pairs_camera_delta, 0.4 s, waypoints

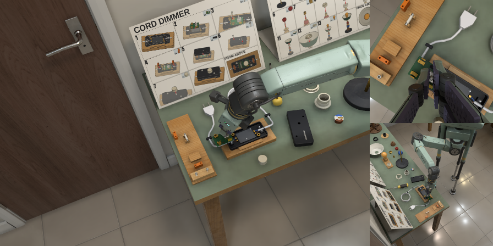R 120 20 1041, -14 39 91, 61 -69 39, 5. Base. Camera 966, -15 -58 -80

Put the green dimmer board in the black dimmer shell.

position x=+70 y=-21 z=+11 rotation rx=+0.0 ry=+0.4 rz=+0.4 grip=-4 | base forward=+0 left=+0 turn_left=+0.0
